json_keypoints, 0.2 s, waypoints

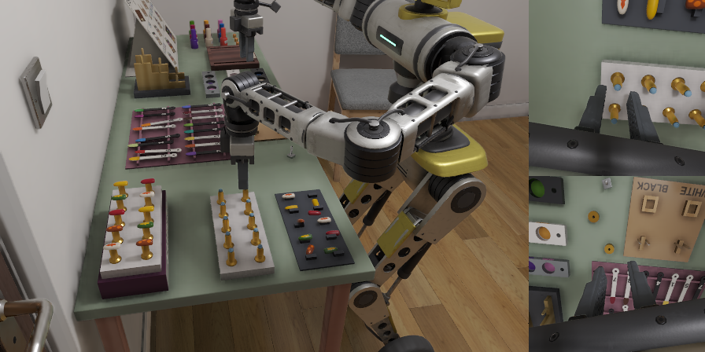R 360 -350 182, 1 0 -100, -26 97 0, 27. L 471 110 75, 0 0 -100, 21 98 0, 27. Base. Camera 627 886 636, -21 -79 -57, -97 25 1
{"right": {"points": [359.6, -349.5, 302.0, 366.5, -372.6, 182.1, 354.3, -326.8, 181.9]}, "left": {"points": [471.5, 109.2, 194.8, 476.4, 132.7, 74.9, 466.5, 86.8, 74.7]}, "base": [0.0, 0.0, 0.000]}

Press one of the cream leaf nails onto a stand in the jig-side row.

{"right": {"points": [359.3, -349.4, 302.3, 366.3, -372.6, 182.4, 354.1, -326.8, 182.2]}, "left": {"points": [417.7, 113.0, 193.8, 420.7, 136.8, 73.9, 414.5, 90.2, 73.7]}, "base": [-0.2, 0.0, 0.000]}
